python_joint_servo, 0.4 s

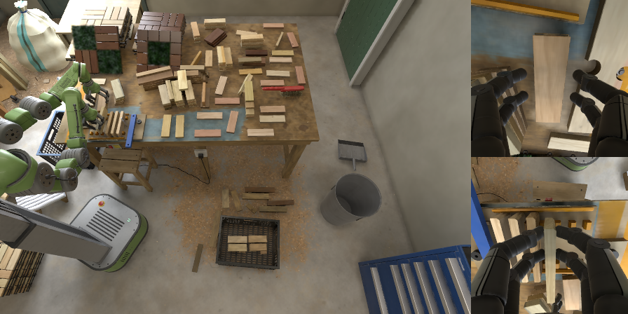R joints -37 20 27 69 109 158 28, 483 93 863, 2 -3 -100, -49 87 -3, 9, tips 19 -12 146, 18 14 146, -18 13 146, -18 -12 146. L joints 6 38 27 26 144 111 84, 655 263 806, 0 0 -100, -59 81 0, 61, tips 18 39 147, 18 -39 146, -18 -39 147, -18 39 147. Torso joints 673. Base. Camera 127 -971 2091, 40 20 -89, 47 -88 2
right.servo_j([-0.644, 0.350, 0.472, 1.209, 1.908, 2.753, 0.487])
right.gripper.move(0.009)
right.move_thumb(0.019, -0.012, 0.146)
right.move_index(0.018, 0.014, 0.146)
right.move_middle(-0.018, 0.013, 0.146)
right.move_ring(-0.018, -0.012, 0.146)
left.servo_j([0.112, 0.661, 0.475, 0.457, 2.508, 1.944, 1.458])
left.gripper.move(0.061)
left.move_thumb(0.018, 0.039, 0.147)
left.move_index(0.018, -0.039, 0.146)
left.move_middle(-0.018, -0.039, 0.147)
left.move_ring(-0.018, 0.039, 0.147)
torso.move(0.673)
base.move(0.000, 0.000, 0.000)

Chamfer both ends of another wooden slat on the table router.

right.servo_j([-0.671, 0.379, 0.338, 1.255, 1.989, 2.599, 0.619])
right.gripper.move(0.000)
right.move_thumb(0.019, 0.016, 0.131)
right.move_index(0.018, -0.026, 0.121)
right.move_middle(-0.018, -0.025, 0.121)
right.move_ring(-0.018, 0.024, 0.122)
left.servo_j([0.121, 0.767, 0.324, 0.415, 2.569, 1.820, 1.503])
left.gripper.move(0.060)
left.move_thumb(0.018, 0.037, 0.147)
left.move_index(0.018, -0.037, 0.146)
left.move_middle(-0.018, -0.038, 0.147)
left.move_ring(-0.018, 0.038, 0.147)
